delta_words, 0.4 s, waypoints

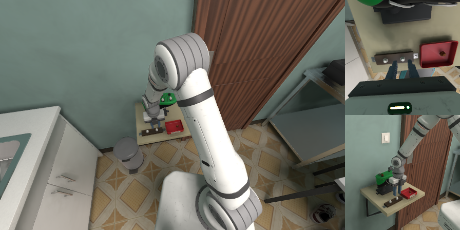R -100 687 448, 1 100 0, 98 -1 20, 28. Camera 749, 0 79 61, 100 0 0

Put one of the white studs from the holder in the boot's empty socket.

R down 34 near 1 tipaway 0
